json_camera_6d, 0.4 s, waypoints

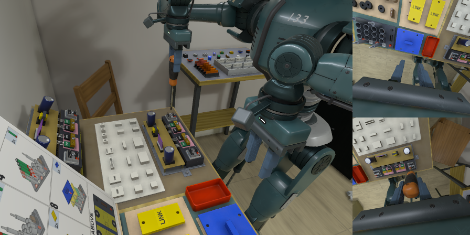R -6 -168 770, -6 83 56, -35 -54 76, 32. L 158 89 456, -6 83 56, -35 -54 76, 34. Base. Camera 534, 6 -83 -56
{"right": {"position": [-0.006, -0.168, 0.770], "rotation": [-0.935, 0.145, -0.323, -0.348, -0.542, 0.765], "gripper": 0.032}, "left": {"position": [0.158, 0.089, 0.456], "rotation": [-0.934, 0.150, -0.323, -0.351, -0.542, 0.764], "gripper": 0.034}, "base": [0.000, 0.000, 0.000]}

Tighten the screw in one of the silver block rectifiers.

{"right": {"position": [-0.006, -0.169, 0.770], "rotation": [-0.936, 0.145, -0.322, -0.347, -0.541, 0.766], "gripper": 0.020}, "left": {"position": [0.158, 0.088, 0.456], "rotation": [-0.934, 0.150, -0.324, -0.351, -0.542, 0.763], "gripper": 0.034}, "base": [0.000, 0.000, 0.000]}
